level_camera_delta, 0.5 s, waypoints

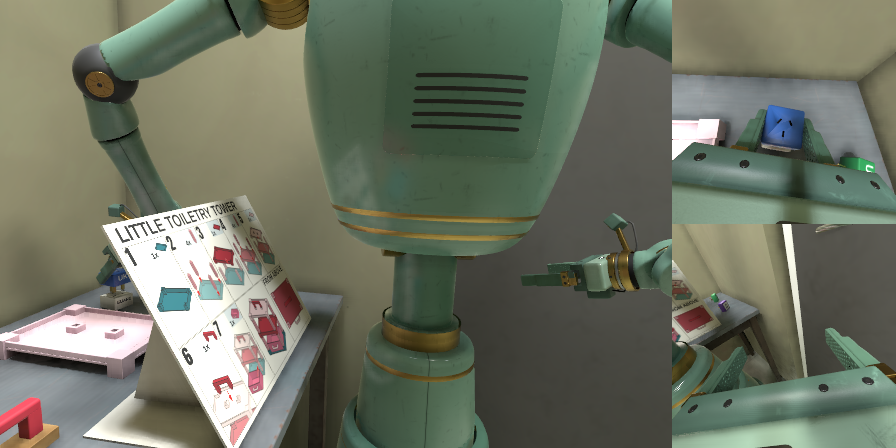R 411 206 761, -62 28 73, 76 -3 65, 110. L -489 273 877, -66 70 27, 39 1 92, 48. Base. Camera 346, 1 16 99, 100 -4 0

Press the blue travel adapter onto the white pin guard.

R500500500 L500511500500500500490 B500500500
